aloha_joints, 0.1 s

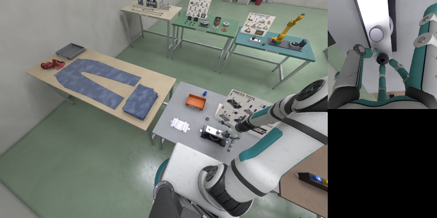R joints 18 35 126 1 19 46, 441 -119 969, -1 0 -100, 44 -90 -1, 37, tips 0 -27 146, 111 -36 131, 15 21 146, -16 21 146, -113 -37 129. Torso joints 860. Base. Camera 4 215 1791, 46 22 -86, 42 -91 0
[0.307, 0.616, 2.207, 0.010, 0.325, 0.804, 0.24, 0.000, -0.027, 0.146, 0.111, -0.036, 0.131, 0.015, 0.021, 0.146, -0.016, 0.021, 0.146, -0.113, -0.037, 0.129, 0.860, 0.000, 0.000, 0.000]

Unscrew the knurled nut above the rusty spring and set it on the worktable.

[0.305, 0.620, 2.208, 0.003, 0.317, 1.102, 0.19, 0.000, -0.024, 0.146, 0.114, -0.037, 0.129, 0.013, 0.018, 0.146, -0.014, 0.018, 0.146, -0.112, -0.037, 0.130, 0.860, 0.000, 0.000, 0.000]
